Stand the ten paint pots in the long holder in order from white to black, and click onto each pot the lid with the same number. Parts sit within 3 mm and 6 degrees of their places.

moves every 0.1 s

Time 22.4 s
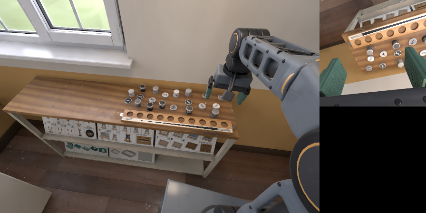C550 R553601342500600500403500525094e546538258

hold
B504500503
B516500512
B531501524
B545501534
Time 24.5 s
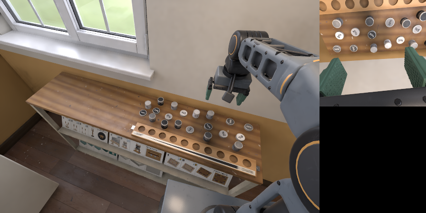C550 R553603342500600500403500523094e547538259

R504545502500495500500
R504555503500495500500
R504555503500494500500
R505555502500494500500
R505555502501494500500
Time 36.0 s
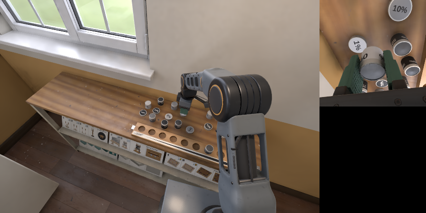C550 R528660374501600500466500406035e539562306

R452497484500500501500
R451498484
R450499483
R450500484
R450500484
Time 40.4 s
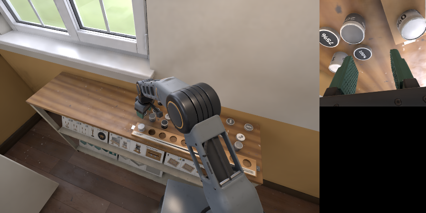C550 R477665376485598510442500419054e517571307

R509500543507515508500
R508501542507515508500
R507503535506512506500
R505505526505510504500
R503504513
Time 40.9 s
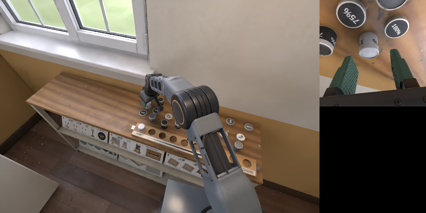C550 R481666396478594525424500435054e520579314

R501502504502502501500
R500499501
hold
R500501500
R498509502
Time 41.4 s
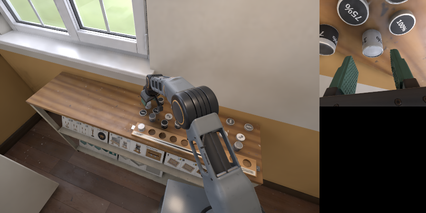C550 R481666397478594527423500436054e520580314

R496518504
R496519505
R497515504
R498510503
R498508502
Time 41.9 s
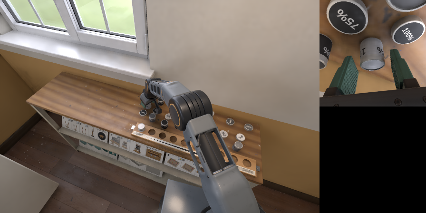C550 R479674399478594527423500436054e519586317

R499504501
hold
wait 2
R500500500500500500470
hold
hold
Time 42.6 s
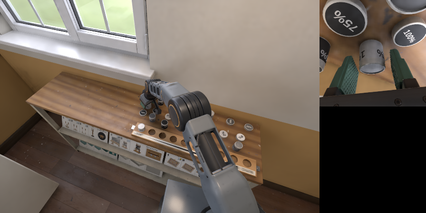C550 R479675399478594527423500436049e518587317

hold
hold
hold
hold
hold
R501493500500498500500
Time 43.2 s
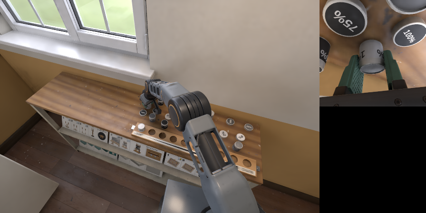C550 R479675399478594527423500436034e518587317

R501481499500496500500
R504470492500493500500
R508464481499489500500
R513468470499487500500
R518477461500486500500
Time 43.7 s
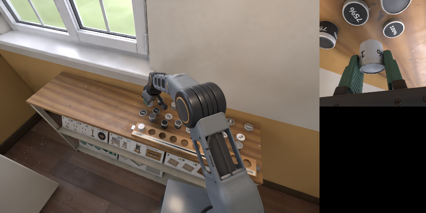C550 R483660390474594522435500424034e522574311

R521488456500485500500
R522495454499485500500
R522499453499485500500
R522501453499485500500
R520502458499487499500
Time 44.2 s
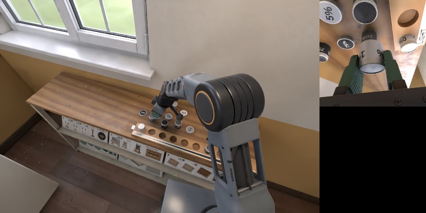C550 R495658366469594515458500409034e530557299

R516505467500489499500
R510506478500492500500
hold
R501501498
hold
hold
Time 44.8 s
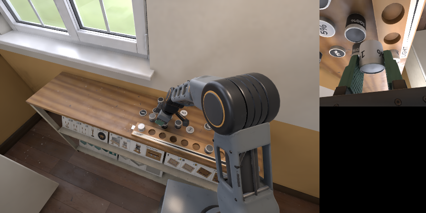C550 R498660359468594512466500406034e532554295

R484504491
R470509483
R468513482
R477515487
R488516493
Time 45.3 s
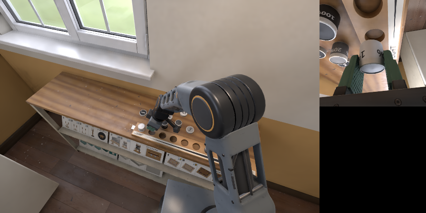C550 R487665353468594512466500406034e526555295

R495515498
R500513500
R501510500
R500508500
R500508500
